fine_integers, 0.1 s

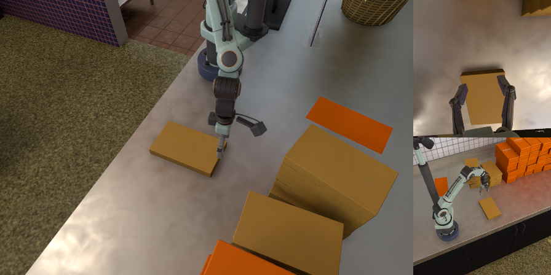R 302 291 100, 0 0 -100, 87 49 0, 56. Camera 605 545 679, -40 -42 -81, -70 71 -2
30192,29071,9967,15855,27104,-74,5600

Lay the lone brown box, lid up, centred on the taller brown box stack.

29540,30735,6167,17924,25765,58,5599
